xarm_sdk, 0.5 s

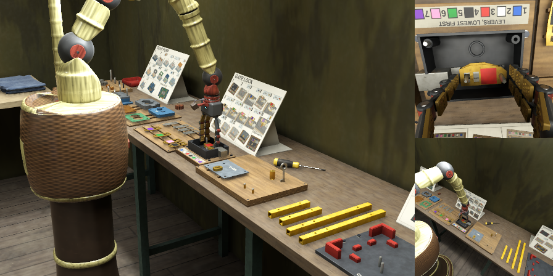R 553 47 52, -2 5 -100, -26 96 6, 86. Base. Camera -19 -1983 801, 25 91 -33, 96 -27 -1
arm.set_servo_cartesian([553.1, 46.6, 52.4, 176.7, -0.3, -165.0])
arm.set_gripper_position(551)
base.move(0.0, 0.0, 0.0)

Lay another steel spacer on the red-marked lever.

arm.set_servo_cartesian([549.5, 86.0, 88.6, 177.0, 0.1, -151.2])
arm.set_gripper_position(589)
base.move(0.1, -0.1, 0.0)
